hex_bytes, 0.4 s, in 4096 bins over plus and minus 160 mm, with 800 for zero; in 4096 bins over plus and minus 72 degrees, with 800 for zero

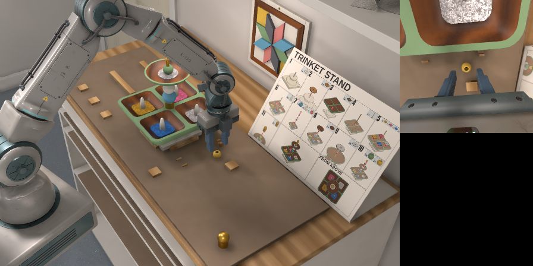R 50 930 1045, 0 100 0, 83 0 56, 41. Base. Camera 995, 0 65 76, 100 0 0

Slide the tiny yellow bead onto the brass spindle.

8067F996E800800800A16800800800
